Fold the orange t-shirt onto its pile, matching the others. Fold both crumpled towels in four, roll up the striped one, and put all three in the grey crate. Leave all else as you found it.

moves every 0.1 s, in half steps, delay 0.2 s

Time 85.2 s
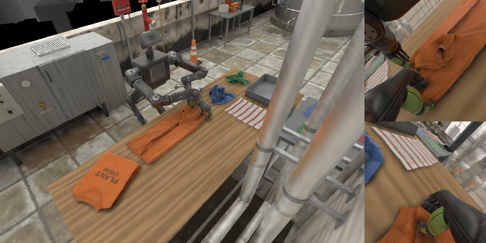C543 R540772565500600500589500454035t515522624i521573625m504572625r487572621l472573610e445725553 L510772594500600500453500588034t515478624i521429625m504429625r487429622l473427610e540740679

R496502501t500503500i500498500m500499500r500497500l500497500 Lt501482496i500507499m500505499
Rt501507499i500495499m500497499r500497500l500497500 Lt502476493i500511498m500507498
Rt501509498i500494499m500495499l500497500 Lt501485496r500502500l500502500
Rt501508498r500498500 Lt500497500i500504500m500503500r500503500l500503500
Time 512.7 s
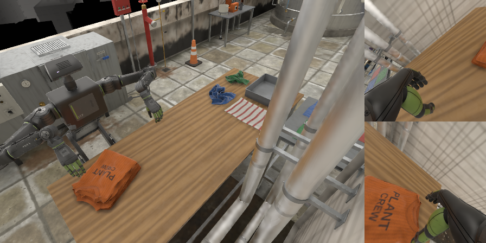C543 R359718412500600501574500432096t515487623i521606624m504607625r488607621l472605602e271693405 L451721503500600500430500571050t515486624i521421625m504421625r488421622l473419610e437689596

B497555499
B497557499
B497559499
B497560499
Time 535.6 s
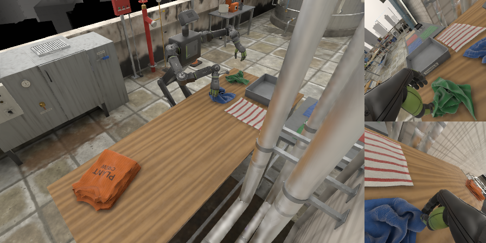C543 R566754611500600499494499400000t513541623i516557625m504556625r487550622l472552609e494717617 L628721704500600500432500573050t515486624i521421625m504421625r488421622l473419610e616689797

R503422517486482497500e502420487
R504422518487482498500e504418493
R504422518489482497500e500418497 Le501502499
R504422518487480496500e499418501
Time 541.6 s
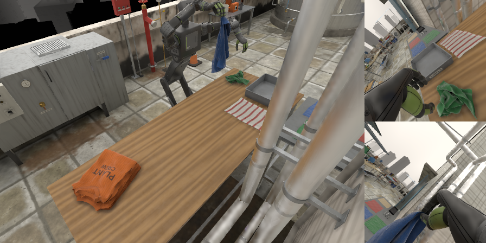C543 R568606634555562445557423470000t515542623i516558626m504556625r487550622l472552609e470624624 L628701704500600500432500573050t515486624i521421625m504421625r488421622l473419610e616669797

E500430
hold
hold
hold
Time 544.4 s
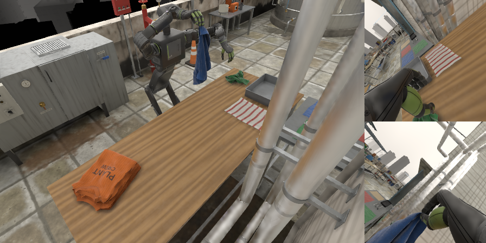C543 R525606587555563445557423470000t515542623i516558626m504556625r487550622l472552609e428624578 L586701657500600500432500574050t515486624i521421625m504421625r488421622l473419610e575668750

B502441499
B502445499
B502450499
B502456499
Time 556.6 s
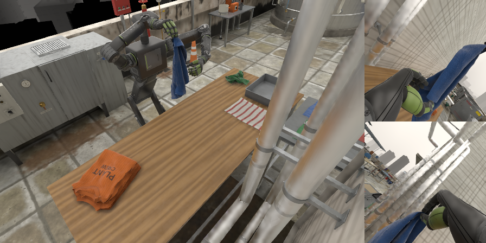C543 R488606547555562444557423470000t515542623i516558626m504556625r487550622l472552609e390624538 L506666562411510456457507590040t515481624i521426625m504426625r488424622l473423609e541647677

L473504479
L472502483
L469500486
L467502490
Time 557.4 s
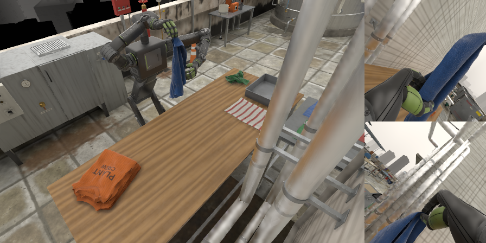C543 R488606547555562444557423470000t515542623i516558626m504556625r487550622l472552609e390624538 L496667555411510456457507590040t515481624i521426625m504426625r488424622l473423609e542652670

hold
hold
hold
hold
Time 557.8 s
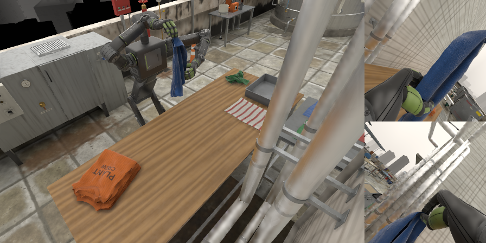C543 R488606547555562444557423470000t515542623i516558626m504556625r487550622l472552609e390624538 L495668554411510456457507590040t515481624i521426625m504426625r488424622l473423609e542653670

hold
hold
hold
hold
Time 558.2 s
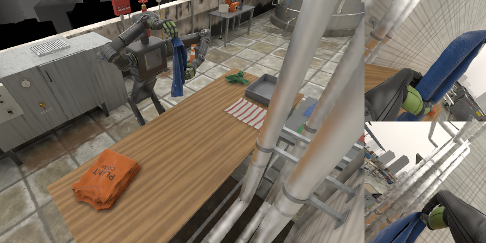C543 R488606547555562444557423470000t515542623i516558626m504556625r487550622l472552609e390624538 L495668554411510456457507590040t515481624i521426625m504426625r488424622l473423609e542653670

Lt500496500i500504500m500505500r500506500l500505500
hold
Lt500496500i500504500m500505500r500506500l500505500
Lt500496500i500504500m500505500r500506500l500505500
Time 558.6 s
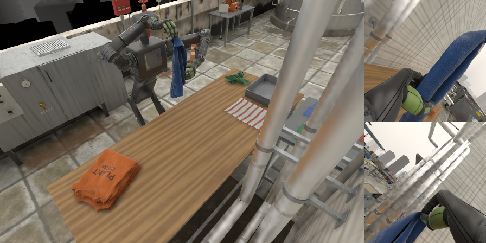C543 R488606547555562444557423470000t515542623i516558626m504556625r487550622l472552609e390624538 L495667554411510456456507590038t515480624i521427625m504427625r488426622l473424609e542653670

Li500504500m500505500r500506500l500505500
Lt500496500i500504500m500505500r500506500l500505500
Lt500496500i500504500m500505500r500506500l500505500
Lt500496500i500504500m500505500r500506500l500505500
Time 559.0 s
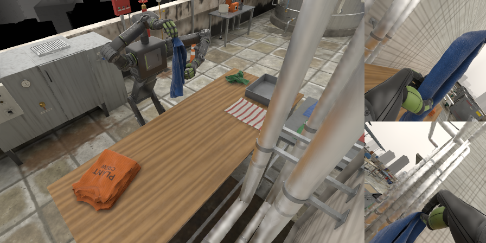C543 R488606547555562444557423470000t515542623i516558626m504556625r487550622l472552609e390624538 L495667554411510456456507590026t515475624i521433625m504435625r488435622l473432609e542653670

Lt500496500i500504500m500505500r500506500l500505500
Lt500496500i500504500m500505500r500506500l500505500
Lt500496500i500505500m500505500r500506499l500505500
Lt500496500i500505500m500506500r500506499l500505500
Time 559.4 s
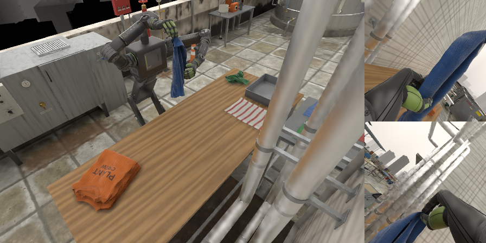C543 R488606547555562444557423470000t515542623i516558626m504556625r487550622l472552609e390624538 L495667554411510456456507590015t515470624i521438625m504441626r488443622l473438609e542653670

Lt500495500i500505500m500506500r500505500l500505500
Lt500495500i500505500m500506500r500504500l500505500
Lt500495500i500505500m500506499r500504500l500505500
Lt500495500i500505500l500505500
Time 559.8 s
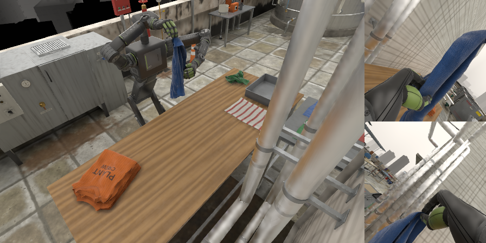C543 R488606547555562444557423470000t515542623i516558626m504556625r487550622l472552609e390624538 L495667554411510456456507590003t515465624i521444625m504448626r488450622l472445609e542653670

Lt500494500i500506499
Lt500492499i500507498
Lt500491497i499506498m500503499
Lt501479492i498512495m500506497
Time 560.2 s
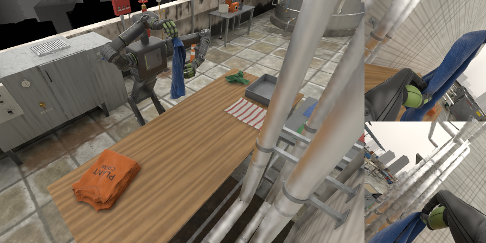C543 R488606547555562444557423470000t515542623i516558626m504556625r487550622l472552609e390624538 L495667554411510456457507590000t516463626i522447626m504451626r488453622l472450609e542653670

Lt503468485i497518492m501509495
Lt504465483i498520491m501510495
hold
hold
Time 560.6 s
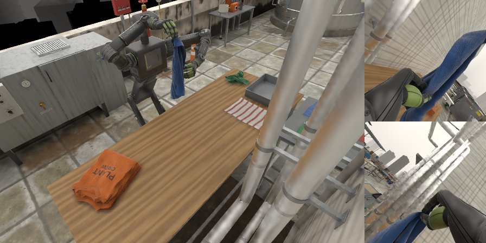C543 R488606547555562444557423470000t515542623i516558626m504556625r487550622l472552609e390624538 L495667554411510456456507590000t516461625i523448626m504452625r488453622l472451609e542653670

Li498520491
Lt505467484
hold
hold
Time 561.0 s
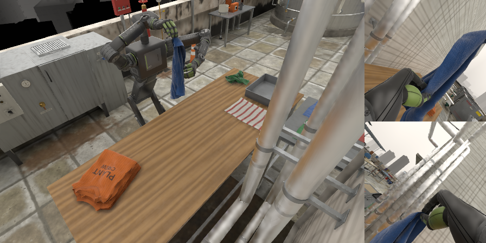C543 R488606547555562444557423470000t515542623i516558626m504556625r487550622l472552609e390624538 L495667554411510456457507590000t514460625i521448626m502453625r488453621l472451609e542653670

hold
hold
R497502500 L503496506499496496500
R497504497 L509494511497492492500
R496508496 L514492520497488486500
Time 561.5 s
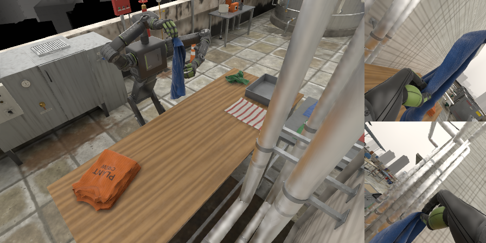C543 R488606547555562444557423470000t515542623i516558626m504556625r487550622l472552609e390624538 L495667555411511456456507590000t515460625i522448626m502453625r488453621l472451609e542653670

R496512496 L518490524494484483500
R496514496 L520488525494482480500
R497514494 L520488523494480480500
R496514493 L518488521494480480500
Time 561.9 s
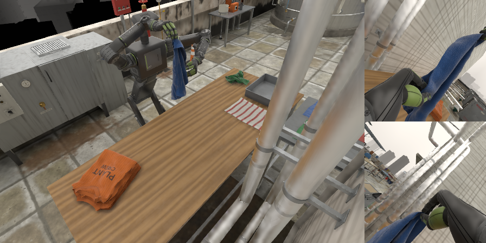C543 R487609546555562444557423470000t515542623i516558626m504556625r487550622l472552609e389626537 L499666558418518446448515584000t515460625i522448626m502453625r488453621l472451609e544659678

R496514493 L520490523494482480500
R496512493 L518486521494482480500
R496512493 L517486520494482480500
R496514496 L516488521494482480500
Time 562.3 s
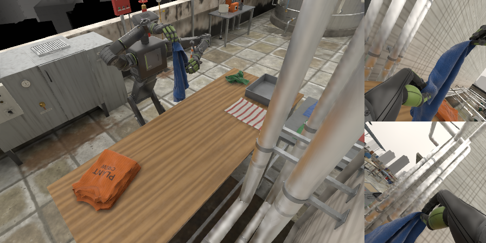C543 R487612544555562444557423470000t515542623i516558626m504556625r487550622l472552609e389627535 L504665562428527435441525576000t515460625i522448626m502453625r488453621l472451609e544666683

R496514496 L516488521493482482500
R497514494 L516486518493482482500
R497514494 L514486517496480482500
R497514494 L514486517496480482500
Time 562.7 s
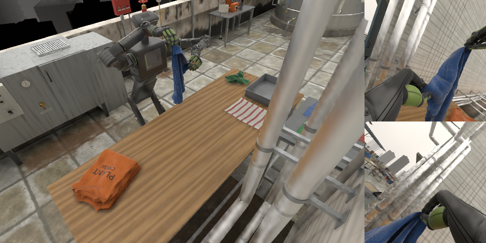C543 R487616542555562444557423470000t515542623i516558626m504556625r487550622l472552609e387630534 L509662566445534424435539565000t515460625i522448626m502453625r488453621l472451609e544672689

R497514494 L513486516494482480500
R497514497 L513486516494482480500
R497514497 L511486514497482480500
R499514496e494504497 L511486514501486479500
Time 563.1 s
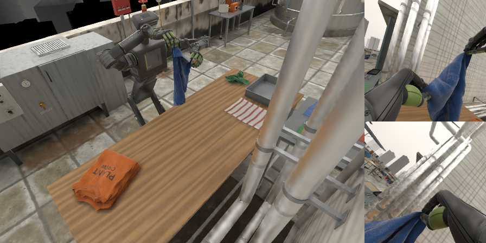C543 R487619541555562444557423470000t515542623i516558626m504556625r487550622l472552609e387632532 L514660569462538416433551553000t515460625i522447626m502453626r488453621l472451609e544673691

R499514496501500501500 L511486511507490479500
R497514497 L511484511511490477500
R497516497501500501500 L511484511514490477500
R499514496501500501500 L510482510514492477500
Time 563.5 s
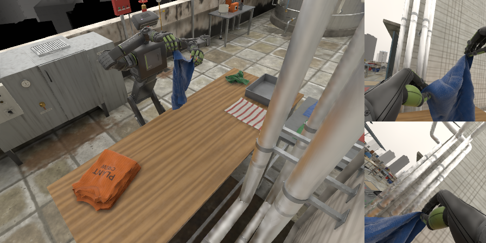C543 R487622540555563445557424469000t515542623i516558626m504556625r487550622l472552609e386633532 L517658572475543413435559548000t515460625i522447626m502453626r488453621l472451609e544671692

R499514496501500501500 L510482510514492477500
R497514497501500501500 L510482510514492477500
R497514497501498501500 L510482510514492477500e494464500
R497514497503498503500 L509482508514492477500
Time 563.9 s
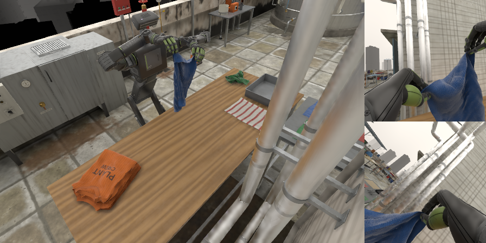C543 R487627539554564445558425468000t515542623i516558626m504556625r487550622l472552609e385635531 L521655574492557418444565551000t515460625i522447626m502453626r488453621l472451609e543662693

R497516497 L509482508514492477500
R497514497501500501500 L509482508513492476500
R499514496 L510480507513490476500
R500514497501500501500 L509480506514490477500
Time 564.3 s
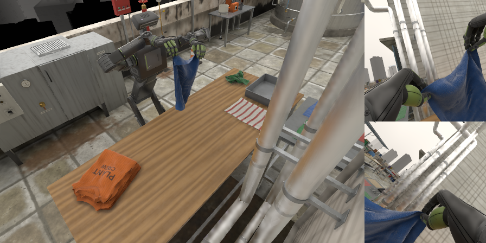C543 R487630538553566447559426468000t515542623i516558626m504556625r487550622l472552609e385637530 L524651576507565425452569555000t515460625i522447626m502453626r488454621l472451609e542655692

R499516499 L507480507514492477500
R499516499501500501500 L507482507514492477500
R497516497501500501500 L507480507514492477500
R499516499501500501500 L506480506514492477500
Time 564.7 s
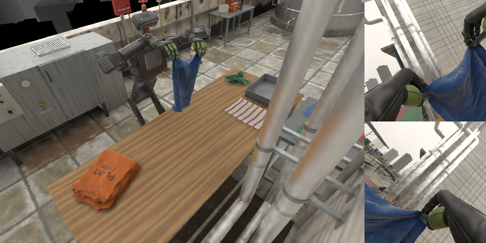C543 R487634537552567447560427467000t515542623i516558626m504556625r487550622l472552609e385639529 L527648577522570432459570559000t515460625i522447626m502453626r488454621l472451609e541651691

R499516499501500501500e496502499 L504480504514492477500
R500516497501500504500 L506480503513490476500
R499514499 L506480503511492477500e490470487
R499512499501498501500 L504484504511494483500
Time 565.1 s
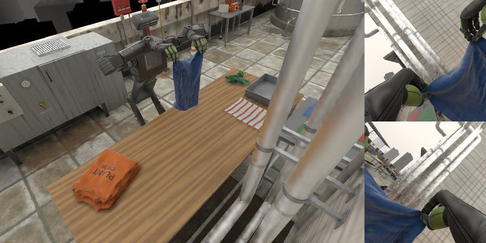C543 R488638536551569448561429466000t515542623i516558626m504556625r487550622l472552609e384640529 L529644579540571442468570564000t515460625i522447626m502453626r488454621l472451609e539644687

R497508500 L501488504507496487500
R499504501
L499496501501498499500
hold
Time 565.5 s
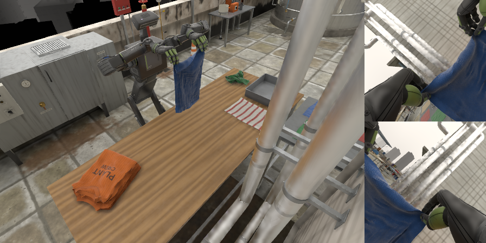C543 R488641536551570449562430466000t515542623i516558626m504556625r487550622l472552609e384641528 L531641579550570449474569568000t515460625i522447626m502453626r488454621l472451609e538640686

hold
hold
hold
R499496504
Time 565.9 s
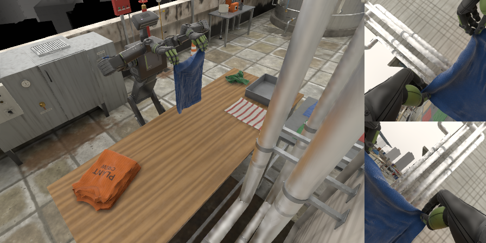C543 R488641536551570449562430466000t515542623i516558626m504556625r487550622l472552609e384641528 L531641579551570450473568568000t515460625i522447626m502453626r488454621l472451609e538640685

hold
R500498503
hold
R499498501
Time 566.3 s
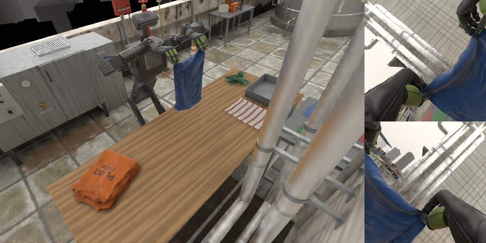C543 R488641536551570449562430466000t515542623i516558626m504556625r487550622l472552609e384641528 L531641579551570450473568568000t515460625i522447626m502453626r488454621l472451609e538640685

hold
hold
hold
hold
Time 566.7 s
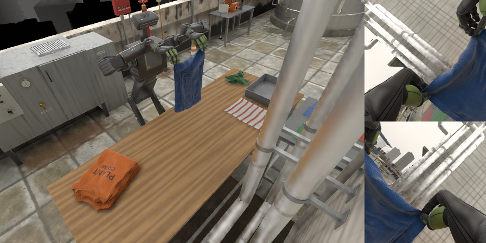C543 R488641536551570449562430466000t515542623i516558626m504556625r487550622l472552609e384641528 L531641579551570450473568568000t515460625i522447626m502453626r488454621l472451609e538640685

hold
hold
hold
hold
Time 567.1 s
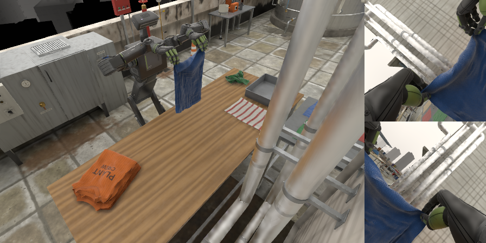C543 R488641536551570449562430466000t515542623i516558626m504556625r487550622l472552609e384641528 L531641579551570450473568568000t515460625i522447626m502453626r488454621l472451609e538640685

hold
hold
hold
hold
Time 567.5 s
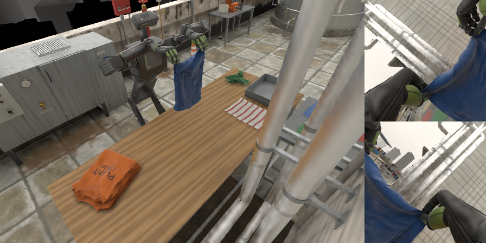C543 R488641536551570449562430466000t515542623i516558626m504556625r487550622l472552609e384641528 L531641579551570450473568568000t515460625i522447626m502453626r488454621l472451609e538640685

hold
hold
hold
hold
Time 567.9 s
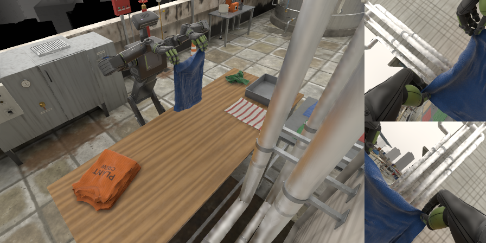C543 R488641536551570449562430466000t515542623i516558626m504556625r487550622l472552609e384641528 L531641579551570450473568568000t515460625i522447626m502453626r488454621l472451609e538640685

hold
hold
hold
hold
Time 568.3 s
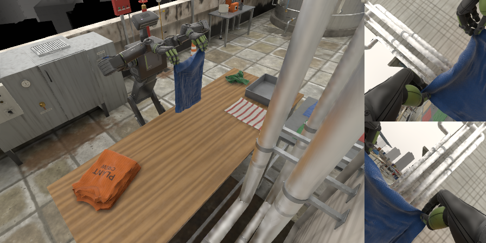C543 R488641536551570449562430466000t515542623i516558626m504556625r487550622l472552609e384641528 L531641579551570450473568568000t515460625i522447626m502453626r488454621l472451609e538640685

hold
hold
hold
hold
